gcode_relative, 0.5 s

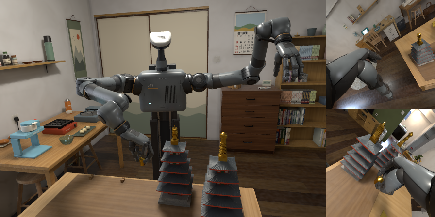R 623 -78 255, 0 0 -100, 7 100 0, 16, tips 16 33 122, 25 66 124, 6 64 124, -14 42 57. L 497 504 545, 0 -1 -100, -100 0 0, 96, tips 17 13 122, 29 -106 123, 6 -107 125, -18 -107 121. Base. Camera 1400 44 681, -96 -3 -28, -2 100 -4

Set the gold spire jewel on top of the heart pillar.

T1 G91 G1 X-35.6 Y51.4 Z124.0 A-0.1 B0.2 C12.7 S0.9
T1 M100 (thumb) 0.0 -1.6 0.4
T1 M100 (ring) -0.1 1.0 -0.4
